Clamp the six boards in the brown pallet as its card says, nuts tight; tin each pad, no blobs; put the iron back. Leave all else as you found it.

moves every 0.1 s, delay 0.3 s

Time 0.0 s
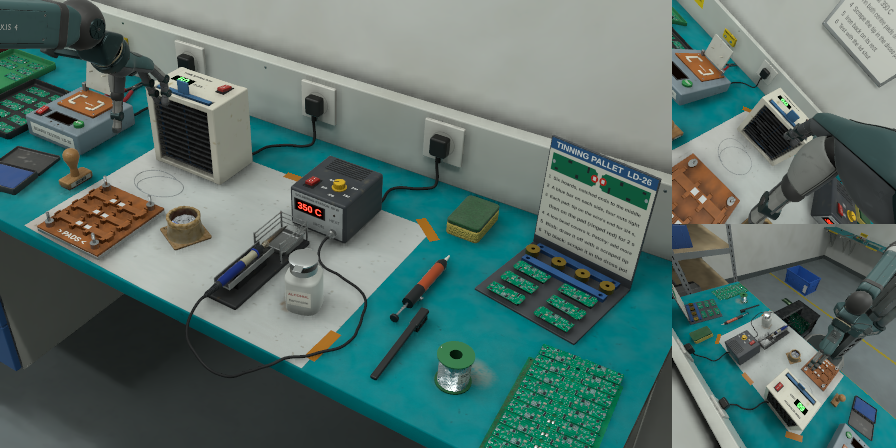C536 R415678574500600500547500588096t515488623i521606624m504606625e364602472

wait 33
R500497500
R500491500e500492500
R500484500e500483500
R500478499e500478500
R500474499e499478499
R500475500e500479499
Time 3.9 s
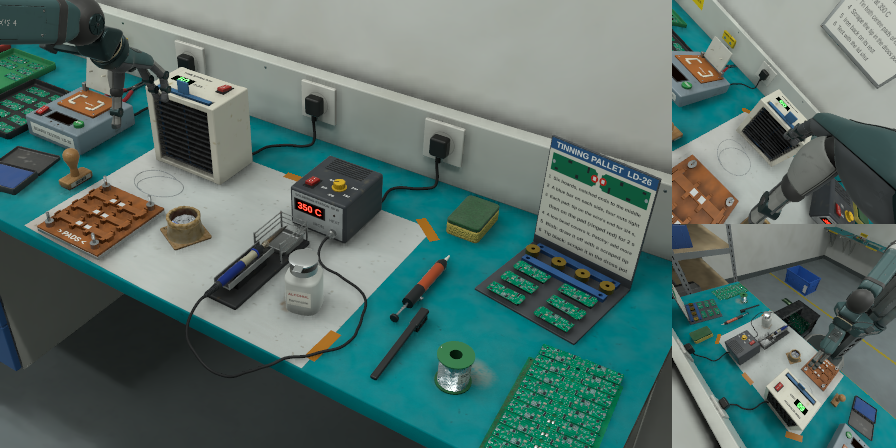C536 R415674574500600500547500588096t515488623i521606624m504606625e364598471

R500479500e500480500
R500482500e500480501
R500480500e500479500
R500479500e500479500
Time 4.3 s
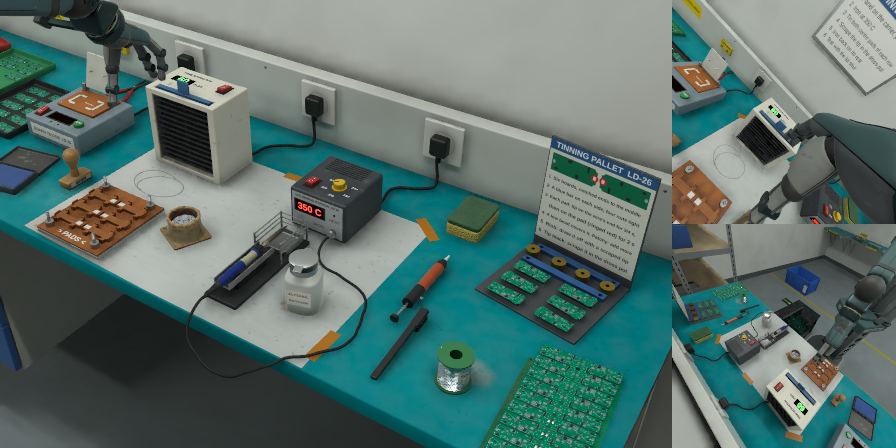C536 R415663574500600500547500588096t515488623i521606624m504606625e364589471

R500483500e500480501
R500490500e501484502
hold
hold
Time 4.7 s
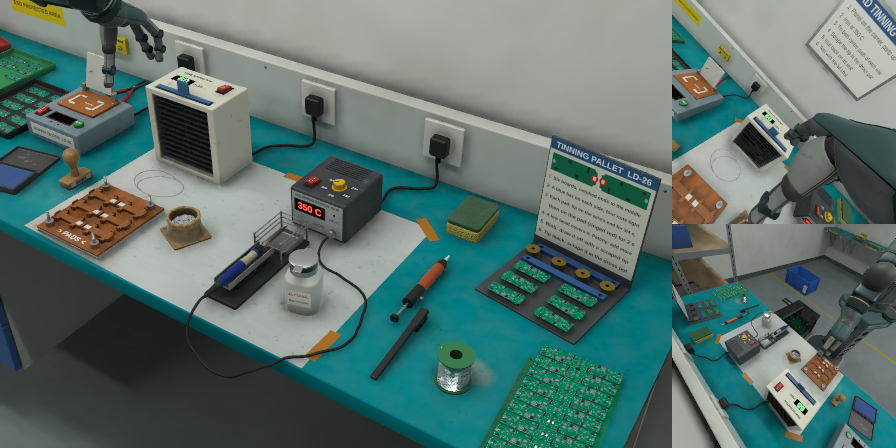C536 R415655574500600500547500588096t515488623i521606624m504606625e364580471

hold
hold
hold
Rt502500500i500501500
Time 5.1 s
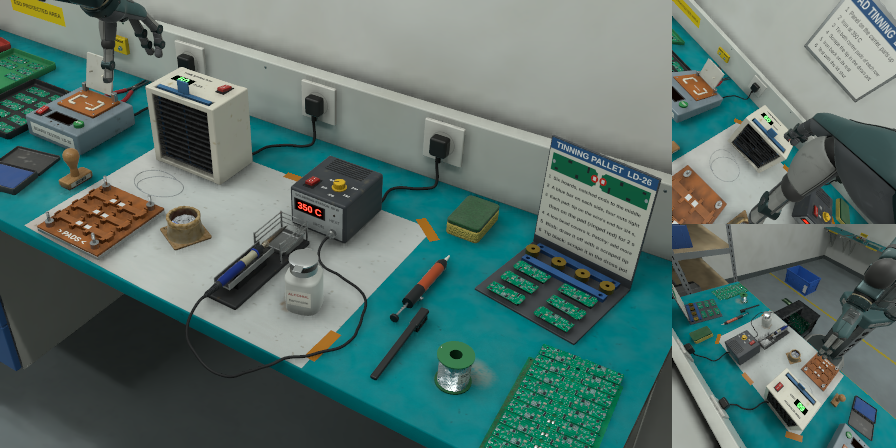C536 R415654574500600500547500588096t515488623i521606624m504606625e364578472

Rt524515503i501509496m500505499
Rt552545494i502520490m500517497
Rt558574475i505535475m500530490
Rt531590456i505532474m500538481
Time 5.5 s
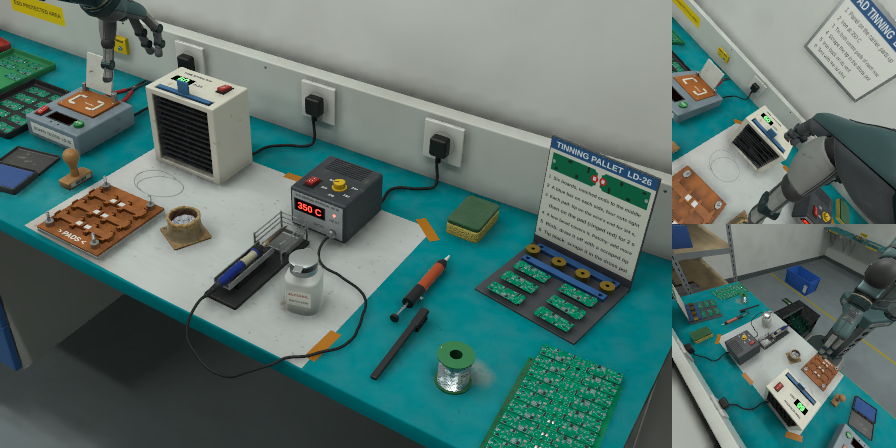C536 R415654574500600500547500588096t520490624i521607624m504607625e364578472

Rt496576457i503519482m500529481
Rt481547472m500515488
Rt486519487i501503497m501504496
Rt490504500i501497503m500485511
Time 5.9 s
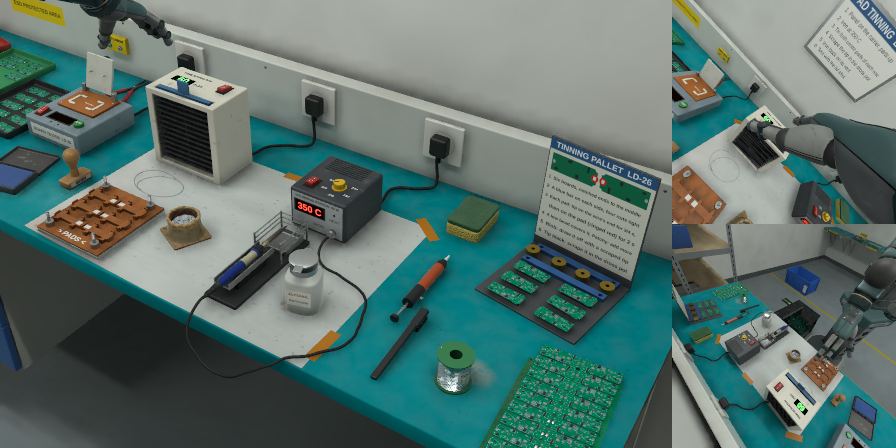C536 R415654574500600500547500588047t576581587i526639602m504647609e364578472

Rt492493510i502486512m501434521
Rt486486516i502475518m501396490
Rt478481515i503480513m501409449
Rt480485509
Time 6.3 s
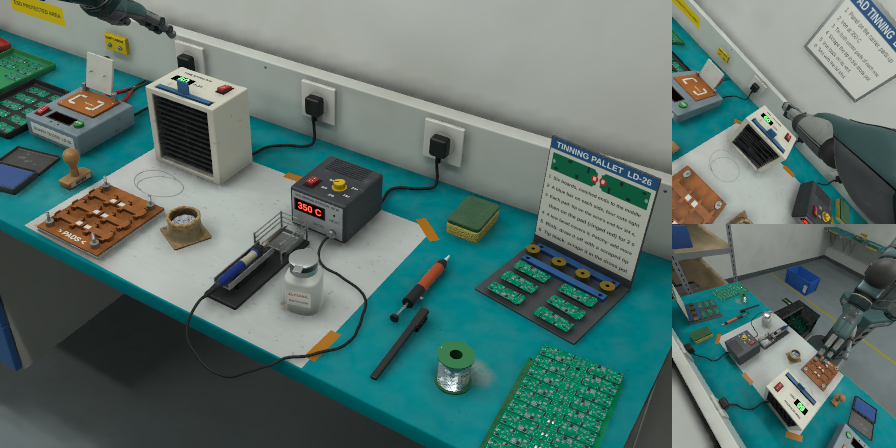C536 R415654574500600500547500588019t558599579i527636605m504630619e364578472

Rt486492503i500491504
Rt494496501m500499492
Rt499497501m500501494
Rt500498500
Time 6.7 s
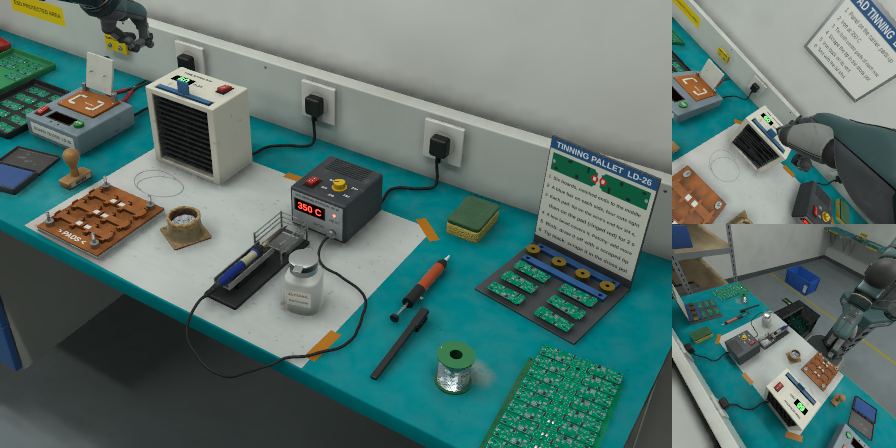C536 R415654574500600500547500588000t535581594i530615619m505540570e364578472

R507505496500501500500
R517511491500504500500t499499500
R527518485500506500500
R536524480500507500500
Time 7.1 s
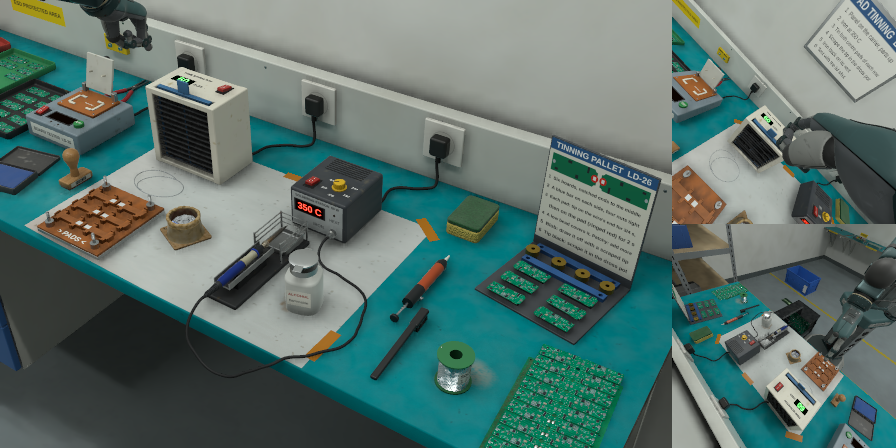C536 R416655573500600500547500588000t534578594i529610621m505540564e365578472

R540528478500508500500
R542528477500509500500
R542528477500509500500
R542528476500508500500
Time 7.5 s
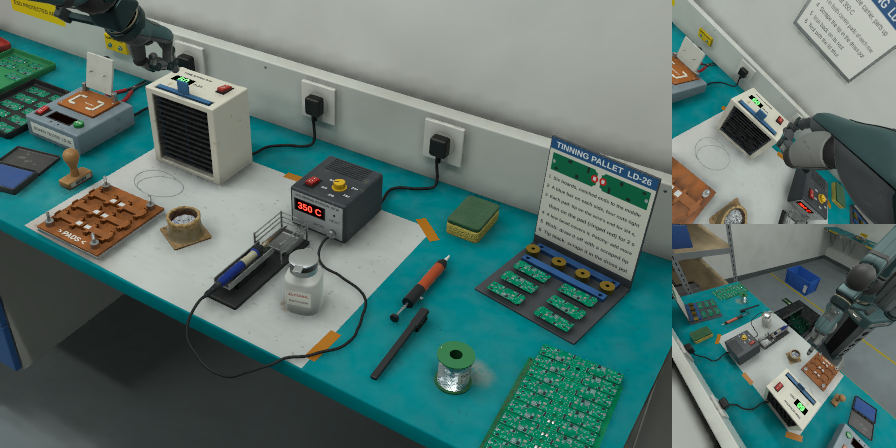C536 R430665566500600500556500583000t533578594i529610621m505540564e370580472

R542528476500508499500
R541527477500508499500
R534522481500507500500
R526516485500505500500
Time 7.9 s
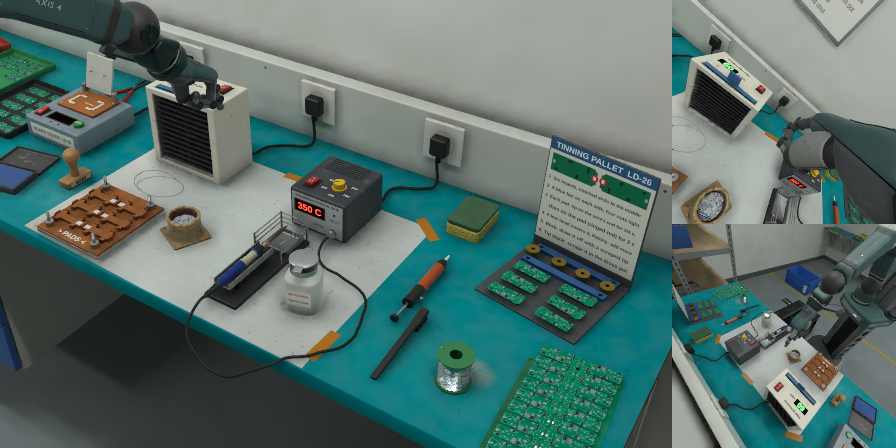C536 R448677556500600500567501574000t533578594i529610621m505540564e379585473

R516509491
R506503496500501499500
R501501498
R500500499
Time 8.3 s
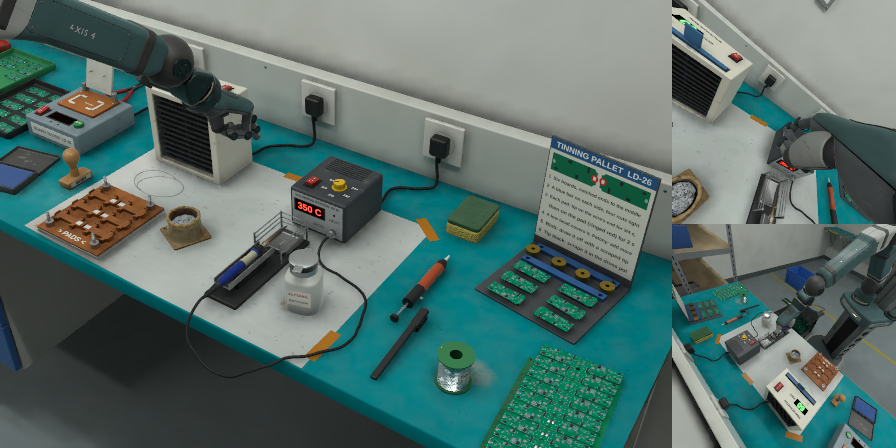C536 R459685550499600500572501569000t533578594i529610621m505540564e385589474

hold
hold
B501500499
B502500499
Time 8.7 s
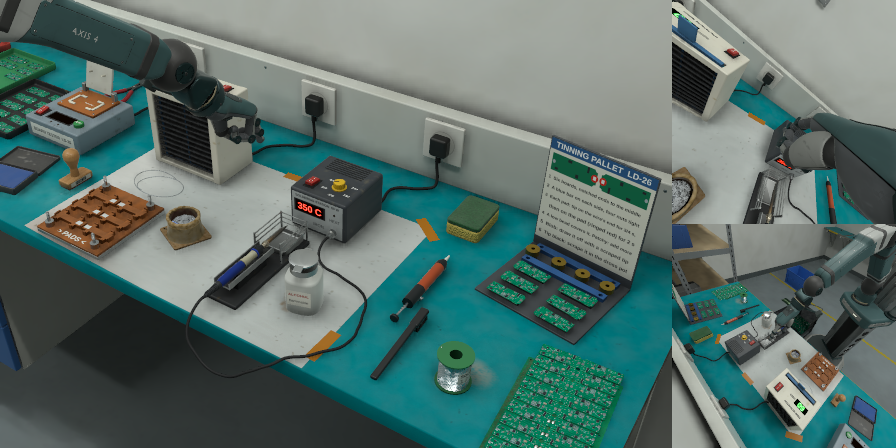C536 R459685550500600500572500569000t533578594i529610621m505540564e386589474

B503500498
B504500497
B506500496
B507500495
